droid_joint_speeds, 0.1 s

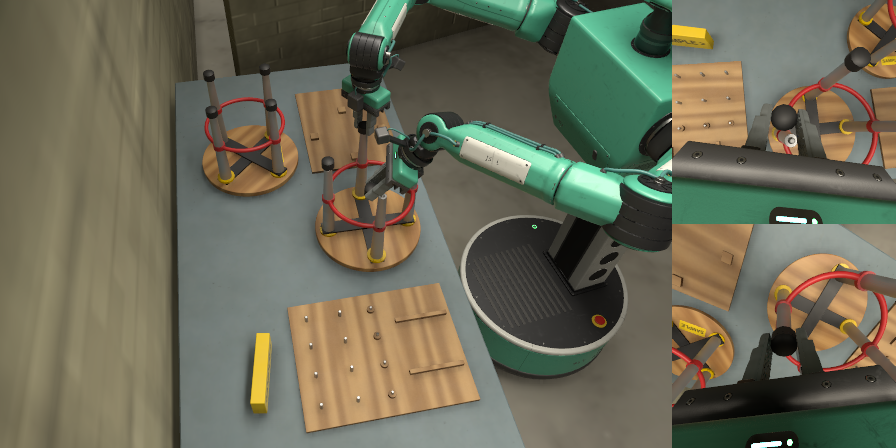R joints 104 32 -95 86 -78 93 -154, 647 -157 266, -1 1 -100, -47 88 1, 28. L joints 115 27 -110 95 85 -55 -130, 706 59 291, 53 -21 -82, -37 -93 0, 28. Torso joints 556. Base. Camera 1021 787 1172, -19 -59 -79, -95 30 0

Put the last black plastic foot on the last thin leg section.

[0.00, 0.00, 0.00, 0.00, 0.00, 0.00, 0.00, 1.00, 0.00, -0.01, 0.00, 0.02, -0.02, 0.00, 0.04, 1.00, 0.000, 0.000, 0.000, 0.00]
